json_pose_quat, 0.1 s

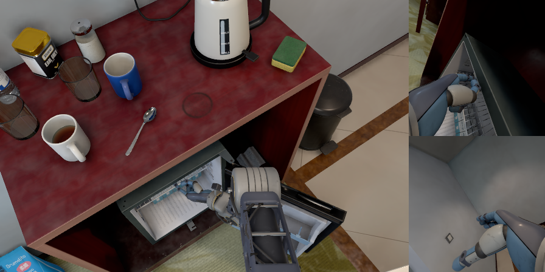R 508 -190 1379, 100 3 -8, 4 -99 9, 81, tips 13 -10 103, 18 89 104, 3 90 105, -11 90 102. L 748 188 599, 99 6 -15, 11 -92 36, 0, tips 28 -65 79, 24 -93 102, 4 -33 53, -9 -31 49. Camera 300 195 1668, 48 -8 -87, -27 -96 -6
{"right": {"position": [0.508, -0.190, 1.379], "rotation": [0.022, 0.734, 0.046, 0.677], "gripper": 0.081, "thumb": [0.013, -0.010, 0.103], "index": [0.018, 0.089, 0.104], "middle": [0.003, 0.090, 0.105], "ring": [-0.011, 0.090, 0.102]}, "left": {"position": [0.748, 0.188, 0.599], "rotation": [0.103, 0.739, 0.165, 0.646], "gripper": 0.000, "thumb": [0.028, -0.065, 0.079], "index": [0.024, -0.093, 0.102], "middle": [0.004, -0.033, 0.053], "ring": [-0.009, -0.031, 0.049]}}

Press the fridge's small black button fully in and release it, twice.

{"left": {"position": [0.746, 0.187, 0.600], "rotation": [0.111, 0.738, 0.157, 0.647], "thumb": [0.028, -0.066, 0.079], "index": [0.025, -0.091, 0.103], "ring": [-0.009, -0.031, 0.050]}}
